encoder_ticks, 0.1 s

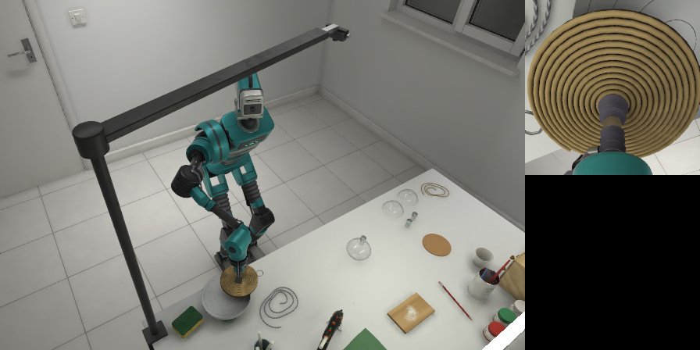R joints -42 135 51 81 102 -61 -134, 588 -345 88, 13 -3 -99, -26 -97 0, 0. Torso joints 357. Camera 1268 -740 1334, -60 42 -68, 55 84 3
1572,3589,2625,2971,3214,1349,521,0,357

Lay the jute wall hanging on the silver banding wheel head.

1548,3584,2629,2872,3238,1339,484,0,357
